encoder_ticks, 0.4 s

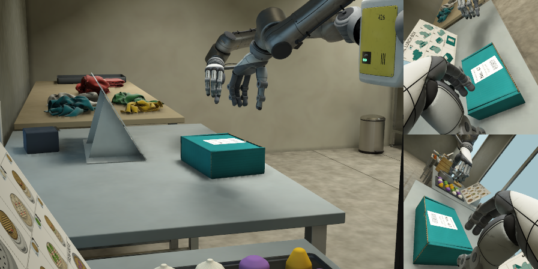R joints 48 76 -52 109 135 -34 -60, 599 -226 975, 15 45 -88, 28 84 47, 43, tips 14 22 135, 25 81 135, 7 81 135, -11 81 131. L joints 103 69 -126 100 -24 28 110, 601 192 1002, 0 0 -100, -34 94 0, 64, tips 12 -11 134, 25 -91 135, 7 -91 135, -11 -91 131. Torso joints 728. Base. Camera 1036 1613 1182, -20 -96 -18, -98 20 0
2596,2916,1451,3291,3590,1657,1367,43,14,22,135,25,81,135,7,81,135,-11,81,131,3222,2829,616,3184,1770,2366,3295,64,12,-11,134,25,-91,135,7,-91,135,-11,-91,131,728,0,0,2048

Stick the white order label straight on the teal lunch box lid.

2589,2922,1466,3280,3601,1638,1358,58,13,14,134,25,88,135,7,88,136,-11,89,131,3222,2829,616,3185,1770,2365,3295,64,12,-12,134,25,-91,135,6,-91,135,-11,-91,131,728,0,0,2048
